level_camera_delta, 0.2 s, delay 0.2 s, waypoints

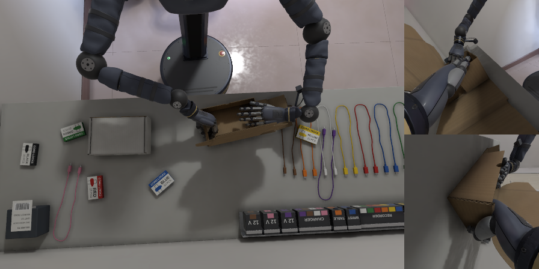R 31 957 137, 6 71 -70, 98 8 16, 4, tips 11 35 123, 20 54 123, 4 55 123, -12 55 121, -27 59 109. L 245 971 234, -49 86 11, 87 48 8, 28, tips 51 -105 74, 26 -143 97, 4 -153 102, -18 -145 98, -40 -122 87. Base. Camera 1778, 1 99 14, 100 -1 0

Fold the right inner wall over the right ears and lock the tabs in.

R499528496496498499496t506514496i500500500m500502501r501500500l500500500 L501516501503500499501t499501502i500500500m500500500r500501501l499497494 B500500500
